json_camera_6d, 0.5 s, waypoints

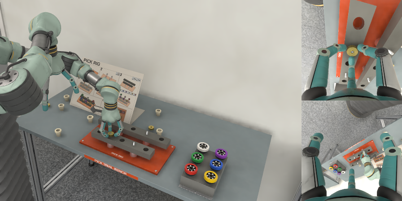R -340 -21 1009, -7 85 52, 2 -52 86, 142, tips 0 -82 147, 71 41 147, -71 41 147. L -194 158 1412, -7 85 52, -25 -52 82, 33, tips 0 25 146, 21 -12 146, -22 -13 146. Base. Camera 971, 6 -85 -52
{"right": {"position": [-0.340, -0.021, 1.009], "rotation": [-0.998, -0.068, -0.019, 0.019, -0.516, 0.856], "gripper": 0.142, "thumb": [0.000, -0.082, 0.147], "index": [0.071, 0.041, 0.147], "middle": [-0.071, 0.041, 0.147]}, "left": {"position": [-0.194, 0.158, 1.412], "rotation": [-0.965, 0.074, -0.251, -0.252, -0.516, 0.819], "gripper": 0.033, "thumb": [0.000, 0.025, 0.146], "index": [0.021, -0.012, 0.146], "middle": [-0.022, -0.013, 0.146]}, "base": [0.000, 0.000, 0.000]}

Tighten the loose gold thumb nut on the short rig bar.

{"right": {"position": [-0.340, -0.021, 1.009], "rotation": [-0.998, -0.068, -0.018, 0.019, -0.516, 0.856], "gripper": 0.142, "thumb": [0.000, -0.082, 0.147], "index": [0.071, 0.041, 0.147], "middle": [-0.071, 0.041, 0.147]}, "left": {"position": [-0.195, 0.158, 1.412], "rotation": [-0.687, 0.334, -0.646, -0.724, -0.398, 0.564], "gripper": 0.035, "thumb": [0.000, 0.026, 0.147], "index": [0.021, -0.013, 0.147], "middle": [-0.023, -0.013, 0.147]}, "base": [0.000, 0.000, 0.000]}
